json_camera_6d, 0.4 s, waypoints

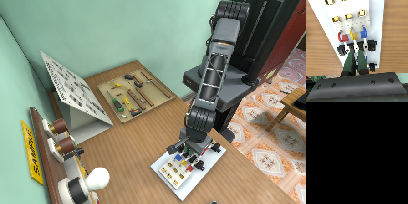R 145 181 649, 0 69 72, -67 -53 51, 10. Base. Camera 1484, 0 -70 -72
{"arm": {"position": [0.145, 0.181, 0.649], "rotation": [-0.741, 0.483, -0.467, -0.672, -0.534, 0.513], "gripper": 0.010}, "base": [0.000, 0.000, 0.000]}

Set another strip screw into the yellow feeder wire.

{"arm": {"position": [0.147, 0.196, 0.660], "rotation": [-0.741, 0.483, -0.468, -0.672, -0.531, 0.516], "gripper": 0.007}, "base": [0.000, 0.000, 0.000]}
